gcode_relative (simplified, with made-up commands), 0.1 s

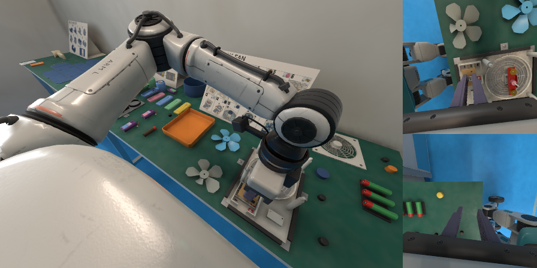R 316 -333 137, 0 0 -100, -99 14 0, 40. L 325 24 75, 0 2 -100, 100 0 0, 13. Base. Head 37 46. Camera 135 48 445, 56 41 -72, 60 -80 0

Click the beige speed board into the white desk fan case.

T2 G91 G1 X1.6 Y-23.5 Z-4.1 A0.0 B0.0 C0.0 S0.0
